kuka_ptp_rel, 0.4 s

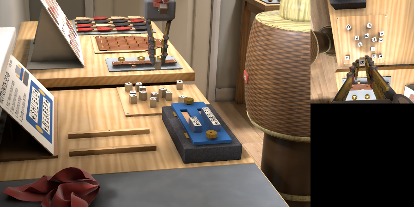R joints -1 12 39 106 -1 23 83, 482 5 111, 1 -1 -100, 99 15 1, 18. Torso joints 261. Camera 527 1555 555, -2 -93 -36, -100 2 1

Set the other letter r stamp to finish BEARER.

PTP_REL {A1 -12.19, A2 -2.77, A3 0.89, A4 3.31, A5 -0.02, A6 -1.37, A7 12.22}
GRIP(12.6)
